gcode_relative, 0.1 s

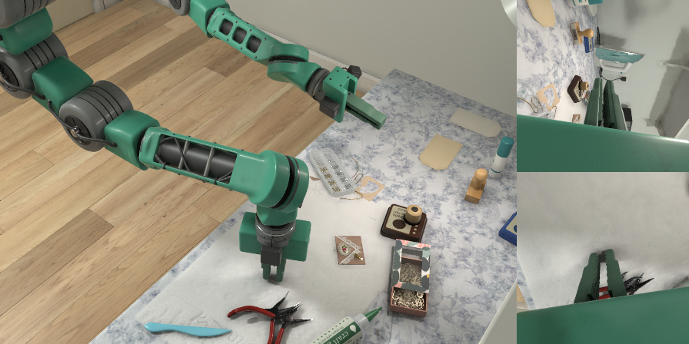R 512 -188 0, 0 0 -100, 89 46 0, 12. L 517 163 127, 98 1 -17, 17 -29 94, 5. Base. Camera 880 -706 876, -44 57 -70, 78 62 1

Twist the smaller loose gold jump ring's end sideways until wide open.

T1 G91 G1 X0.0 Y0.1 Z-1.6
T2 G91 G1 X0.0 Y0.0 Z0.0 A0.0 B0.0 C0.0 S7.6
